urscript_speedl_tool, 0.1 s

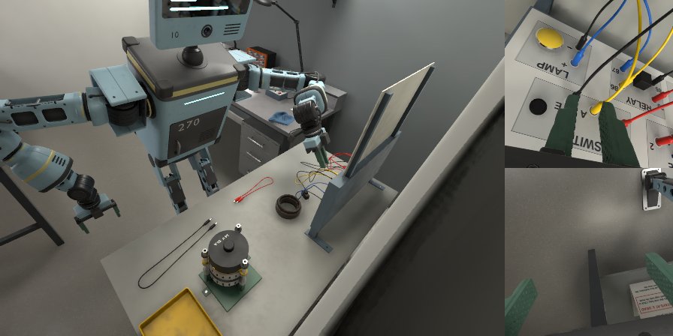R -544 846 566, 1 100 2, 72 -2 69, 110. L 321 541 673, 49 81 -32, 52 2 85, 22. Base. Camera 1563, 6 66 75, 100 -9 0

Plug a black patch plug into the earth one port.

speedl(in_tool([0.000, 0.000, 0.000, 0.00, 0.00, 0.00]), a=5) # right
rq_move(0) # right
speedl(in_tool([0.009, 0.000, -0.019, -0.15, 0.03, -0.11]), a=5) # left
rq_move(203) # left
set_base([0.000, 0.000, 0.00])
